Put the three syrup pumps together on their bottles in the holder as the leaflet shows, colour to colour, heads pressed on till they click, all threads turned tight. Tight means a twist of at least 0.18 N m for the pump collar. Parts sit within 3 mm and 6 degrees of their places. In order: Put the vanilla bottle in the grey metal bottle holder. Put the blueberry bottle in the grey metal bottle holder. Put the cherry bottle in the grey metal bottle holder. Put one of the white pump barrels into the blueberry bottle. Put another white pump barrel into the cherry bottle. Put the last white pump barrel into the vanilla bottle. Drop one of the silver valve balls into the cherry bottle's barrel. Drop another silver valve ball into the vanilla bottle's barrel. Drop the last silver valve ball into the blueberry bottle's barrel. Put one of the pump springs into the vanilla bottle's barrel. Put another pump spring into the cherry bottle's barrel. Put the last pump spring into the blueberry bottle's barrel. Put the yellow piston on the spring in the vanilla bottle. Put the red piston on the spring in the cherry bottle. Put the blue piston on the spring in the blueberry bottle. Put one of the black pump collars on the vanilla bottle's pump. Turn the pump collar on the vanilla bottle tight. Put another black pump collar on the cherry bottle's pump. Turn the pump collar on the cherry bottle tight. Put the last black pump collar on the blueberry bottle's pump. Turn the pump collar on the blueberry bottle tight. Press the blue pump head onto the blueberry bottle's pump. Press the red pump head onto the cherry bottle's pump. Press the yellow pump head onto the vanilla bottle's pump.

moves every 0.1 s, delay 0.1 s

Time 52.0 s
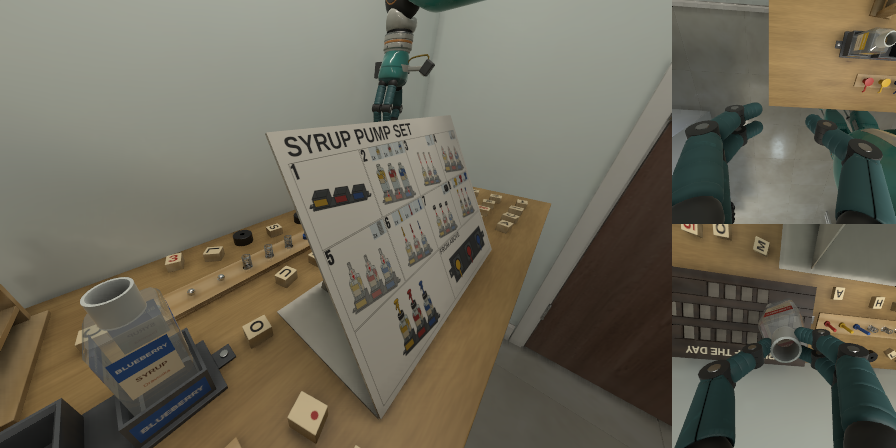C529 R536519398498600497443496418022t500480645i512519646m488520647e575462335 L398486180500600500570500572047t500533646i512468647m488468647e432434114 E454529

B502509500
B501506500
hold
hold
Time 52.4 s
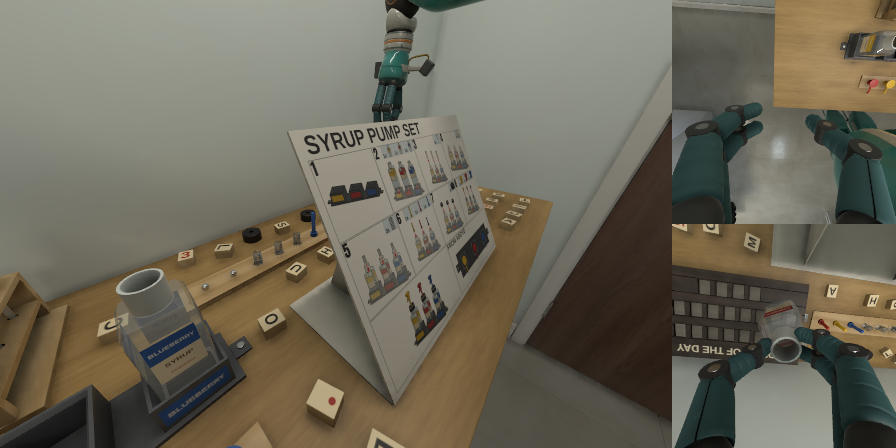C529 R536519398498600497443496418022t500480645i512519646m488520647e575462335 L398486180500600500570500572047t500533646i512468647m488468647e432434114 E454529

hold
hold
hold
hold
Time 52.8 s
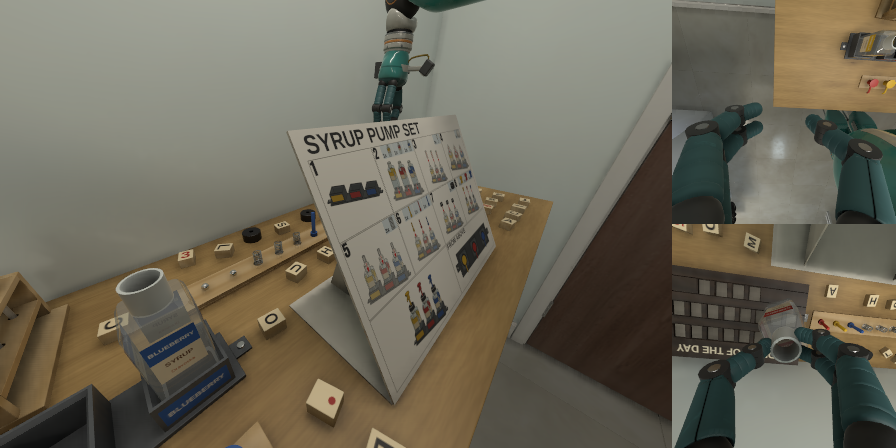C529 R536519398498600497443496418022t500480645i512519646m488520647e575462335 L398485180500600500570500572047t500533646i512468647m488468647e431434114 E454529

E514500
E541501
E575502
E604503
